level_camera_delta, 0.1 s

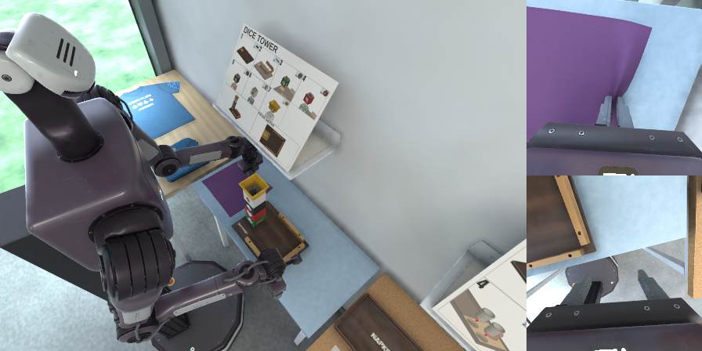R 17 976 263, 0 100 0, 48 0 -88, 82. L -66 1076 801, 1 100 0, 79 -1 62, 9. Base. Camera 1089, -1 80 59, 100 1 0

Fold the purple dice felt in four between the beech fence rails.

R500500500 L499504500500500500499 B500500500
